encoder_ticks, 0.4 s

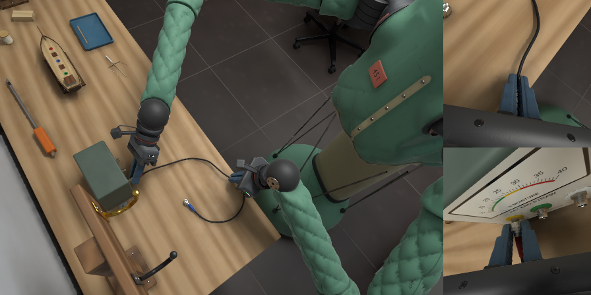R joints 78 38 -96 102 -119 35 65, 842 0 39, 43 57 -70, 30 -82 -49, 14. L joints 26 39 -46 139 -143 89 25, 546 66 37, 39 -36 -85, -68 -73 0, 4. Torso joints 622. Camera 764 326 897, -22 -39 -90, -96 26 12
2936,2483,955,3208,698,2443,2786,14,2341,2489,1524,3629,426,3059,2332,4,622

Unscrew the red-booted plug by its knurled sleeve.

3034,2376,842,3236,479,2785,2822,0,2342,2488,1524,3631,426,3060,2333,0,621
